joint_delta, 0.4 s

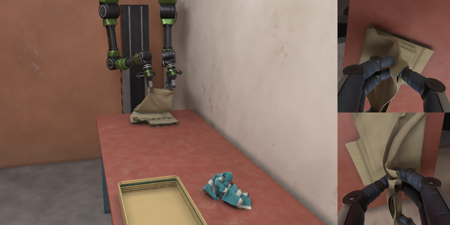R joints -29 0 109 -12 -79 -143, 452 -9 1021, -13 16 -98, -99 9 14, 0, tips 0 -9 145, 12 7 147, -12 7 148. L joints -17 -3 112 -15 -81 -154, 460 130 1020, -14 -1 -99, 97 20 -14, 0, tips 0 5 142, 12 -8 145, -12 -8 145. Torso joints 807. Base. Camera 2726 -570 1539, -92 28 -28, 29 96 0

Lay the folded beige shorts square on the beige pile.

R545570353546538464500t500524487i500480490m500479489 L518579347517525491501t500486493i500513494m500513494 B500500500
